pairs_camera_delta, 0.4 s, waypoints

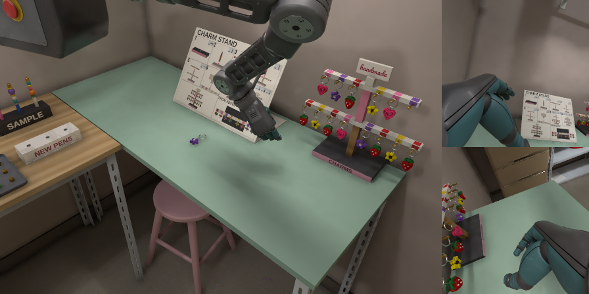R 165 -53 1059, 51 26 82, 27 86 -44, 23, tips 15 21 125, 15 73 125, 6 43 74, -10 40 66. L -542 -370 1127, 83 54 15, -45 79 -41, 96, tips 15 12 123, 21 -106 124, 4 -106 125, -13 -107 122. Base. Camera 724, 0 -79 -61

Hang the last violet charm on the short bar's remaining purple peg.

R: position x=-139 y=-11 z=+67 rotation rx=-16.2 ry=-13.2 rz=+11.7 grip=-1 thumb thumb_x=+0 thumb_y=+0 thumb_z=+0 index index_x=+0 index_y=+0 index_z=+1 middle middle_x=+0 middle_y=+0 middle_z=+0 ring ring_x=+0 ring_y=+0 ring_z=+0 | L: position x=+0 y=+0 z=+0
